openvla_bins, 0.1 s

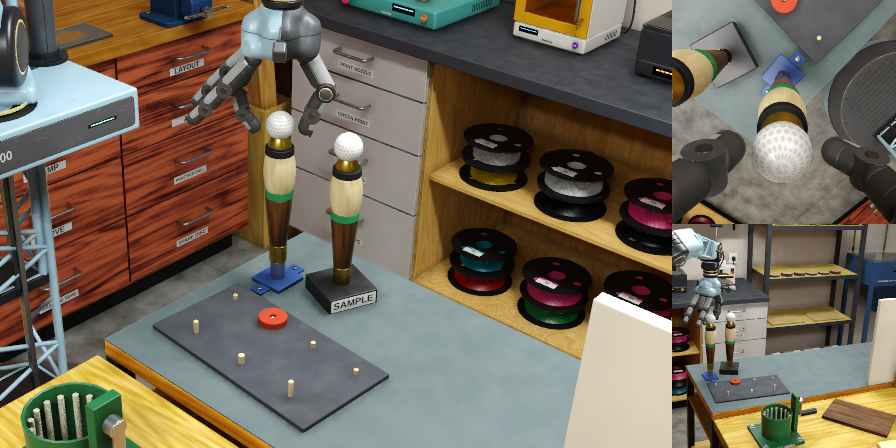R -83 -153 1488, -5 87 49, -100 -6 1, 54, tips 0 -40 176, 30 122 159, 0 37 178, -30 125 157. Base. Camera 1760, 4 -87 -49

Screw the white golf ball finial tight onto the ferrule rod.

128 128 128 128 128 128 83 128 131 128 128 128 128 128 125 128 128 128 128 128 128 128
